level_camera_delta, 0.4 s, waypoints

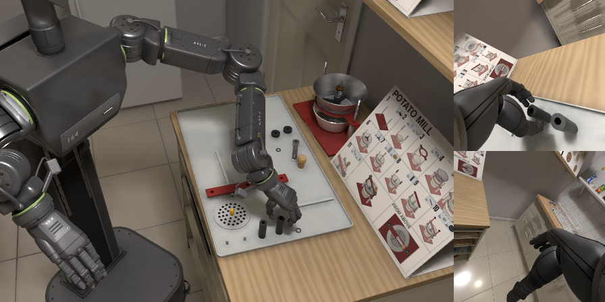R -254 694 429, 0 100 0, 84 0 -54, 81, tips 13 -10 103, 18 89 104, 3 90 105, -11 90 102, -24 88 86. L 144 951 712, 1 100 0, -92 1 40, 34, tips 13 -16 105, 20 -63 105, 5 -63 105, -9 -34 55, -18 -33 50. Base. Camera 1012, 0 70 71, 100 0 0

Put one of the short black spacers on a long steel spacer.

R500500500500500500500 L499501499499500500489t501492499i500506500m500506500r500500500l501501500 B500500500
